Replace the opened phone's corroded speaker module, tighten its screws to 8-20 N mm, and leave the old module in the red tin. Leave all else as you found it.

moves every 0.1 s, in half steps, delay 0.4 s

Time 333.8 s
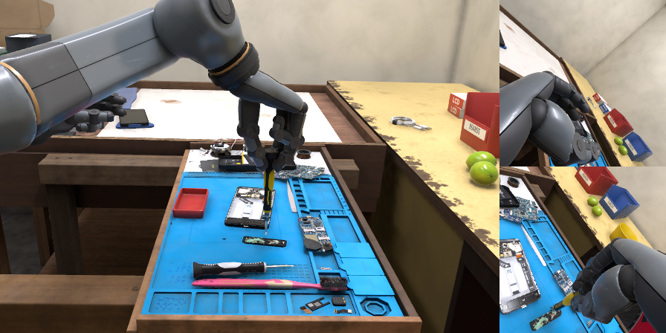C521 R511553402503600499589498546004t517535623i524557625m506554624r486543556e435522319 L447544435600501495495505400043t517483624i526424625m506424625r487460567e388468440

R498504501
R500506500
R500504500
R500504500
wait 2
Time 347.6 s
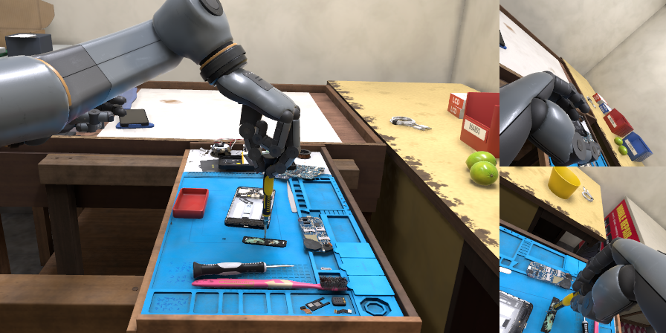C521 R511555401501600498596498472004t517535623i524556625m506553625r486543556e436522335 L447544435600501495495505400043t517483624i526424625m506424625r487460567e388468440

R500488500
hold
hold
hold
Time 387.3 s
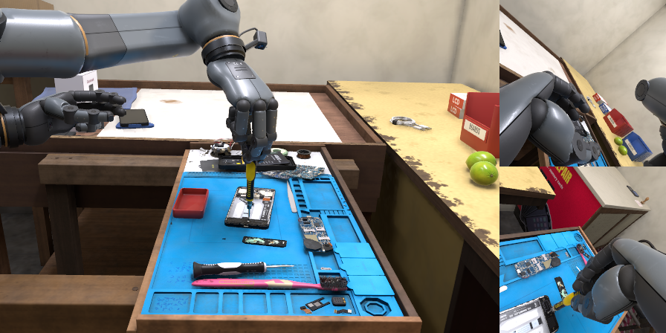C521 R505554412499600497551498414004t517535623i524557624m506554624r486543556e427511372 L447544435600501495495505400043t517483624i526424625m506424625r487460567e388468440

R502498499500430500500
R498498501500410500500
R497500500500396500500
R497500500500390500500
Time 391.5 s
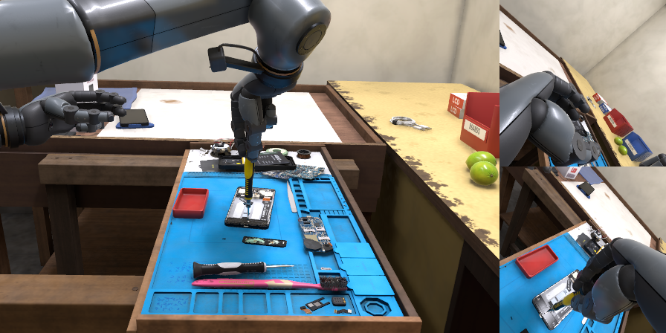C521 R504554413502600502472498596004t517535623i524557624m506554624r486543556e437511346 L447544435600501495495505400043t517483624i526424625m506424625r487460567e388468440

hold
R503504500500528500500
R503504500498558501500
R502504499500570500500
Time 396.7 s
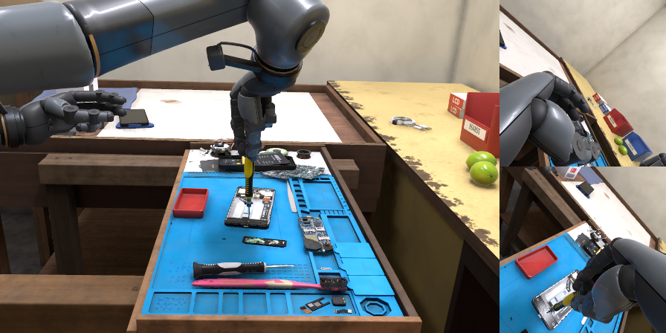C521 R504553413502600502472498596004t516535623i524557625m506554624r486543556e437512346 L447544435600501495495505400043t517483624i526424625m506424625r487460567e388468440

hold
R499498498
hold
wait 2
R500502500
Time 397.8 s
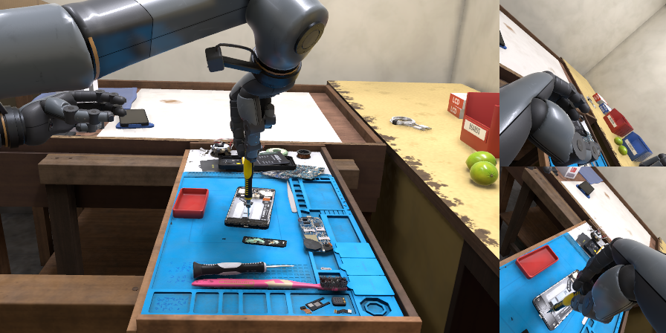C521 R504554413502600502472498596004t516535623i524557625m506554624r486543556e437513345 L447544435600501495495505400043t517483624i526424625m506424625r487460567e388468440

Rt502511497
hold
R502504499498504501500i500493497
R503506500498530501500
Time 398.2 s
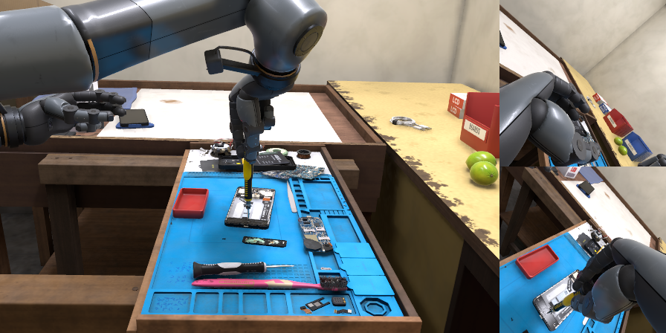C521 R503554413502600503472498596004t517535623i524557625m506554624r486543556e437513345 L447543435600501495495505400043t517483624i526424625m506424625r487460567e388468440

R504506502500560500500
R503504500500578500500
R504506502500592500500
R505506503501602502500
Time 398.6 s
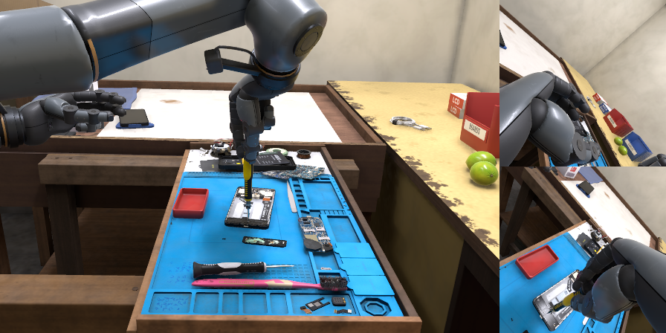C521 R504554413502600502476499597004t517535623i524557625m506554625r486543556e437515342 L447544435600501495495505400043t517483624i526424625m506424625r487460567e388468440

R505506503503608500500
R505506503502610499500e493520498
R506506501502612499500
R506504501500612500500
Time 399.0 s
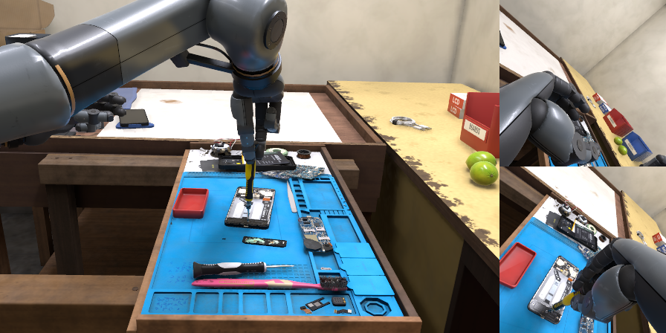C521 R505554413503600500535499594003t517536623i524557624m506554624r486543556e435525328 L447543435600501495495505400043t517483624i526424625m506424625r487460567e388468440

R503504500500612500500
R502504499499614498500
R500504497499614498500e491478604
R499502496499608498500
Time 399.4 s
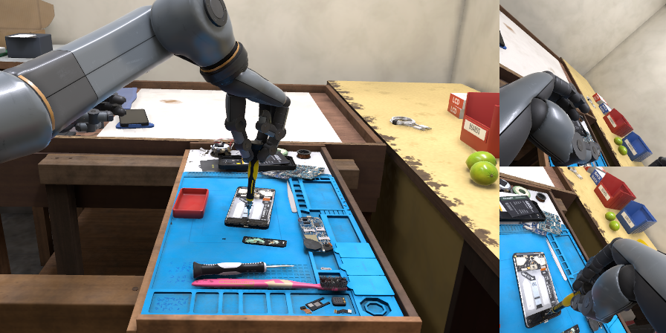C521 R506554413502600499592499539003t517536623i524557624m506554625r486543556e434528333 L447543435600501495495505400043t517483624i526424625m506424625r487460567e388468440

R498502497499590498500
R496504498498570501500e479458583
R496504498498558501500e481446573
R498504497497552500500 L500500500
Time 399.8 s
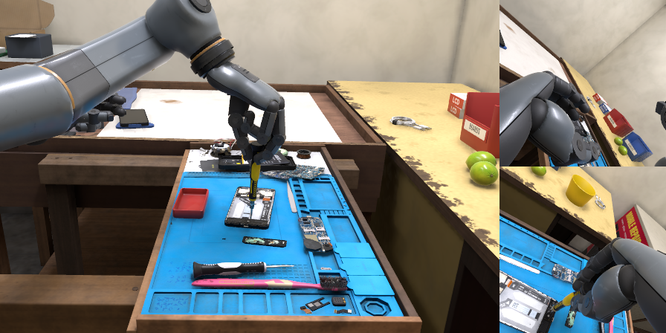C521 R506554413500600498591499458004t517536623i524557624m506554625r486543556e432524354 L447543435600501495495505400043t517483624i526424625m506424625r487460567e388468440

R500502497499534498500
hold
hold
hold
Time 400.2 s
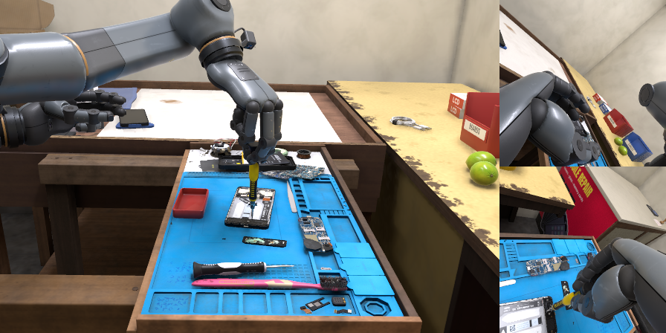C521 R506554412499600498559499419003t517535623i524557624m506554625r486543556e427514371 L447543435600501495495505400043t517483624i526424625m506424625r487460567e388468440

R500496500
R498492501500496500500
R498492501500478500500
R500496497500460500500
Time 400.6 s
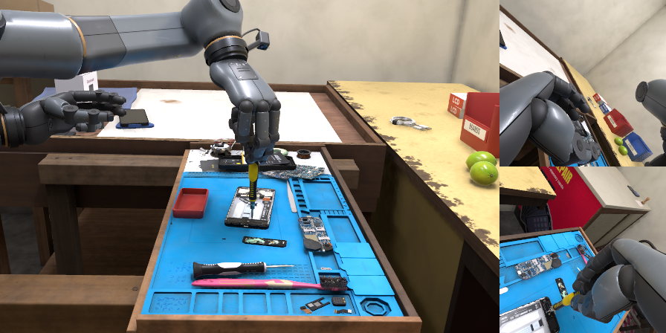C521 R506554412499600497551498414004t517535623i524557624m506554625r486543556e425512374 L447544435600501495495505400043t517483624i526424625m506424625r487460567e388468440

R502496496500450500500e522552431
R499496498500446500500
R497498500500428500500
R500500500500404500500
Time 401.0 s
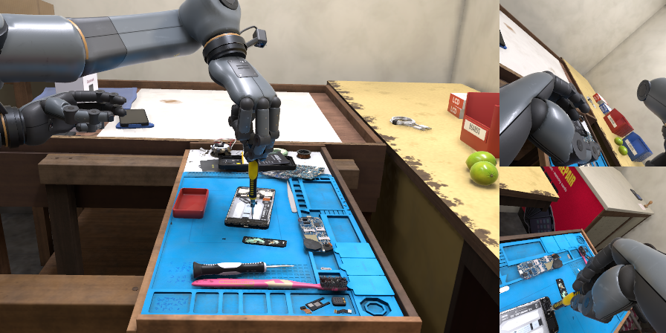C521 R506553412499600497560498420004t517535623i524557624m506554625r486543556e430517365 L447544435600501495495505400043t517483624i526424625m506424625r487460567e388468440

R499500498500392500500
R497500500500390500500e508514397
R497500502500388500500
R498500504501388502500
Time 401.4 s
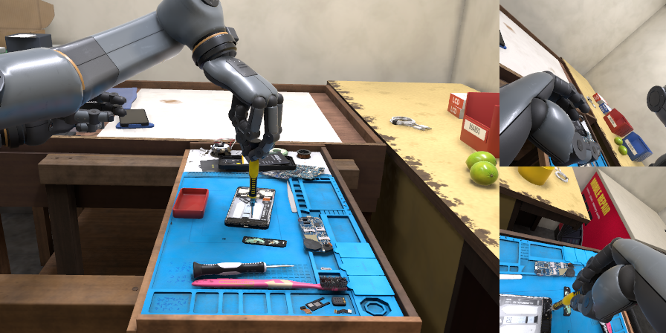C521 R506553412501600497591498458004t517535623i524557624m506554625r486543556e433527347 L447544435600501495495505400043t517483624i526424625m506424625r487460567e388468440

R497498502501390502500
R497498502501388502500
R497498505501390502500
R497498505501392502500
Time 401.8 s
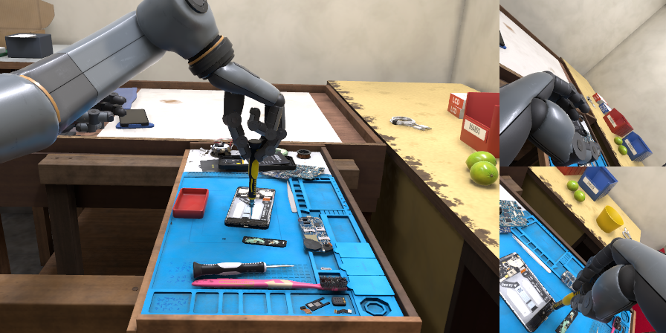C521 R505553412503600497593498538004t517535623i524557624m506554625r486543556e434528329 L447544435600501495495505400043t517483624i526424625m506424625r487460567e388468440

R497498505501404502500
R497496502501416502500
R495498504500424500500
R495498504500446500500t501511496i500493498
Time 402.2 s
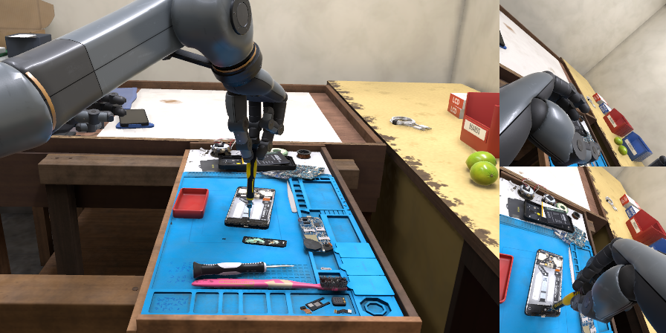C521 R505553412503600499536499593004t517535623i524557624m506554625r486543556e436522329 L447544435600501495495505400043t517483624i526424625m506424625r487460567e388468440

R497498502500476500500
hold
hold
R500500497
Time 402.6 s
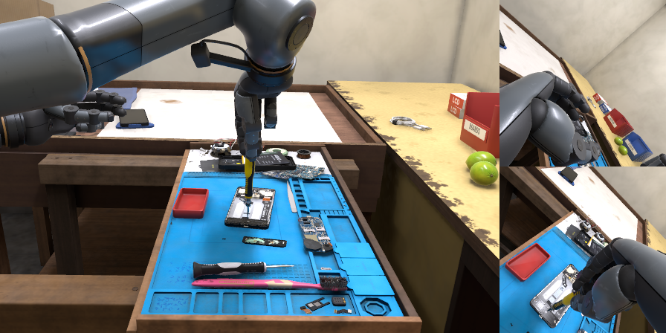C521 R504553413502600502477498597004t517535623i524557624m506554625r486543556e437512345 L447544435600501495495505400043t517483624i526424625m506424625r487460567e388468440

R502502499 L500500500
R501504502
R500504503
hold
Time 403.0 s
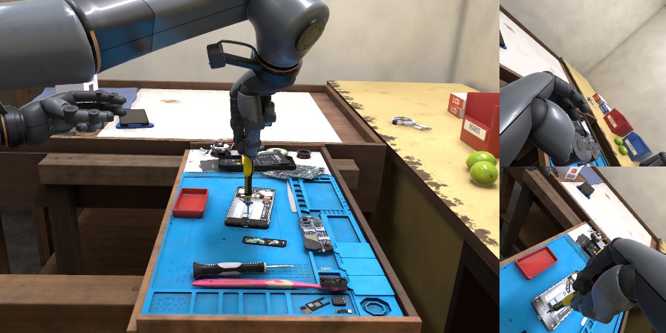C521 R504553413502600502472498596004t517535623i524557625m506554625r486543556e437511347 L447544435600501495495505400043t517483624i526424625m506424625r487460567e388468440

R500500500
hold
hold
hold
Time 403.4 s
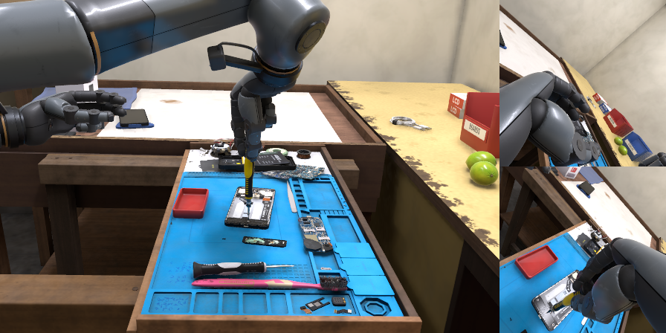C521 R504554413502600502472499596004t517535623i524557625m506554625r486543556e437511347 L447544435600501495495505400043t517483624i526424625m506424625r487460567e388468440

R499498498
hold
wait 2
R500502500
R500504500
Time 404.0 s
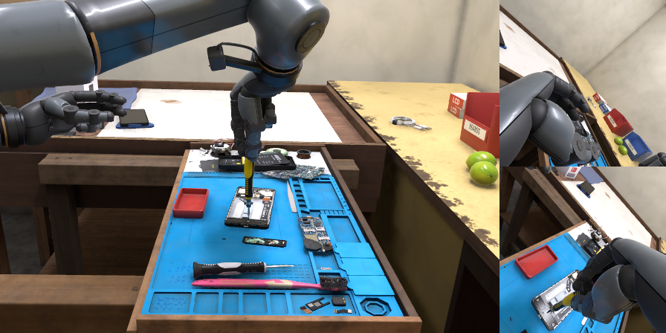C521 R504553413502600502472499596004t517535623i524557625m506554625r486543556e437512347 L447544435600501495495505400043t517483624i526424625m506424625r487460567e388468440

R498506501
R498506501
R500504500
hold
hold
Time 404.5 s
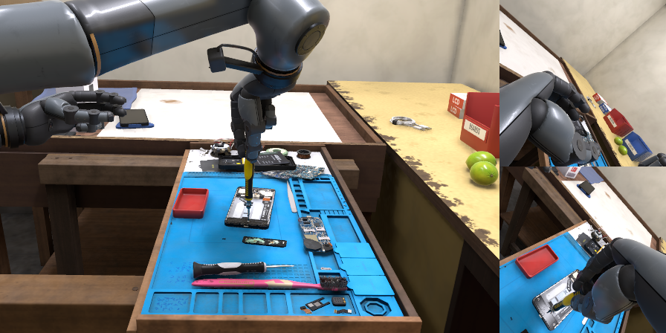C521 R504554413502600502472499596004t517536623i524557625m506554625r486543556e437512347 L447544435600501495495505400043t517483624i526424625m506424625r487460567e388468440

R503504500500530500500
R504504502500560500500
R504504499500572500500
R506504501501584502500
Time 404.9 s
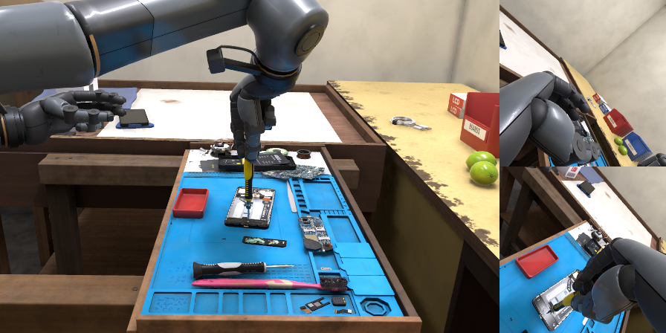C521 R504554413502600502472499596003t517536623i524557625m506554625r486543556e437512347 L447544435600501495495505400043t517483624i526424625m506424625r487460567e388468440

R505506503501598502500
R505506503502606499500 L500500503
R504504502502608499500
R506504501502610499500
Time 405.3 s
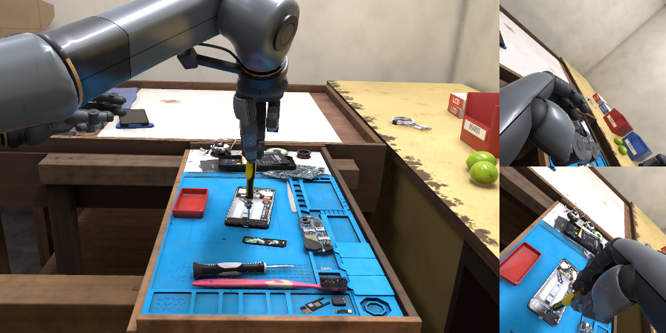C521 R505554413502600500522499597003t517536623i524557625m506554625r486543556e436522332 L447544435600501495495505400043t517483624i526424625m506424625r487460567e388468440

R506504501500610500500e498506542
R503502498500612500500
R502502496499612498500
R499502496499612498500
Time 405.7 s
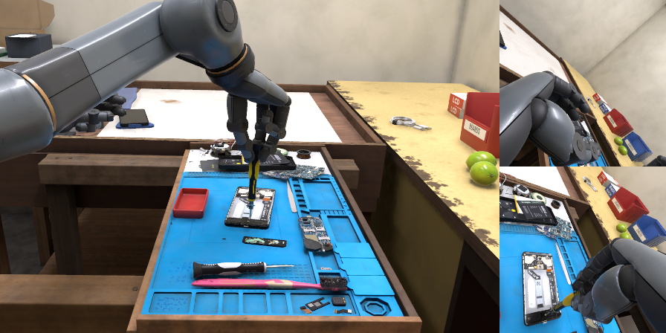C521 R506554414502600499585499553003t517536623i524557625m506554625r486543556e434527329 L447544435600501495495505400043t517483624i526424625m506424625r487460567e388468440

R496502495499612498500
R496502495497598500500
R495504497497578500500e483454588
R496504498498564501500e481442576
